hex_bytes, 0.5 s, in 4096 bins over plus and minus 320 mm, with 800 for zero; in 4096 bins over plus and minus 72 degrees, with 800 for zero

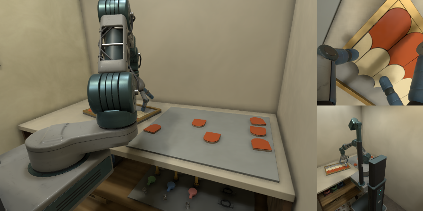R -130 320 917, 2 100 4, -79 -1 62, 63, tips 0 -42 157, 124 0 139, 0 40 157, -124 0 138. Base. Camera 379, -2 33 94, 100 5 0

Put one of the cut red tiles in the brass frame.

81854B7DE8078187B2A0F8007FC8098078007FA80082680A7EC8007F5800800800
